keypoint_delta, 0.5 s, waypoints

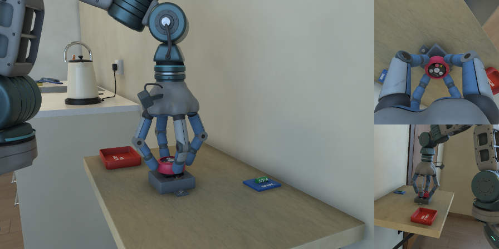R -32 197 589, 0 100 0, -39 0 92, 52, tips 0 -35 157, 36 0 157, 0 36 157, -35 0 157. Base. Camera 250, 0 21 98, 100 0 0

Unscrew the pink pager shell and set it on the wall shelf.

R499496501525500544476500457t500519492i470500486m500469486r529500487 B500500500
